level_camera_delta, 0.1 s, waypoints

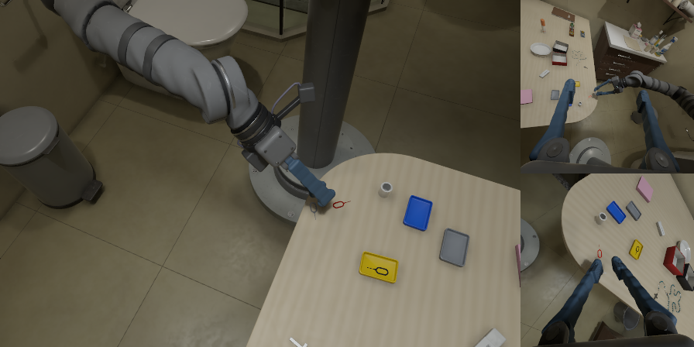R 82 608 316, 62 73 -28, 32 -56 -77, 19. L 264 258 437, -65 50 -58, -75 -28 60, 124. Camera 662, -3 86 50, 100 3 0

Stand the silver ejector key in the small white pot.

R495500496515511516501 L500500500
